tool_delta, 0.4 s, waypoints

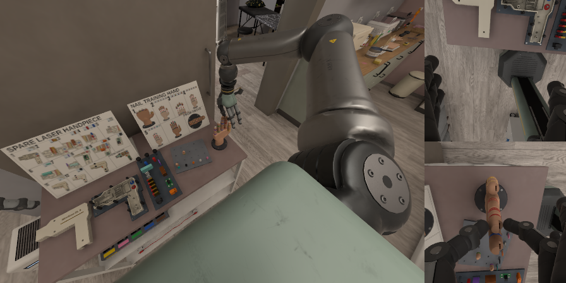R 76 525 560, 5 100 -5, 63 -7 -78, 17, tips 0 -17 144, 23 79 145, 0 17 146, -23 78 145. L -491 355 37, 0 100 0, 82 0 57, 126, tips 0 76 145, 23 -74 147, 0 -74 147, -23 -74 147. Base. Head -35 53. Camera 746, 0 80 60, 100 0 0

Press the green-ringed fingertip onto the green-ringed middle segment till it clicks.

R462492463500499505503t500497501i500514492m500502501r500515492 L499500500500500500500 B500500500
